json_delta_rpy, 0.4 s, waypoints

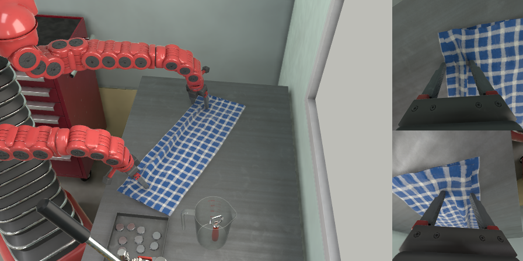R 528 333 16, -2 34 -94, -100 -6 0, 61. L 337 773 16, -11 26 -96, 92 39 0, 58. Camera 1349 -79 1184, -54 45 -71, 63 78 1

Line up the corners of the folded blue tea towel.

{"right": {"position": {"x": -2.8, "y": 0.0, "z": -2.5}, "rotation": {"roll": -0.1, "pitch": 0.0, "yaw": 0.1}, "grip": 0.85}, "left": {"position": {"x": -2.2, "y": 0.0, "z": -1.8}, "rotation": {"roll": 0.0, "pitch": -0.1, "yaw": 0.0}, "grip": 0.85}}
